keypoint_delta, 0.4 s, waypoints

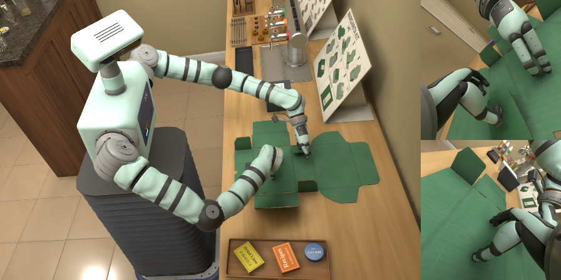R 44 1102 895, 0 100 1, 29 -1 96, 72, tips 13 -3 105, 18 82 106, 3 82 104. L 155 1089 936, 4 99 -17, -22 17 96, 29, tips 13 -11 91, 13 -67 92, 5 -36 62. Base. Camera 1116, -13 71 70, 98 18 0

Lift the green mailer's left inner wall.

R500509499500500503497501494t500501500i500500500m500500501 L501464544501499494499500503t500500500i500500500m501500500 B500500500
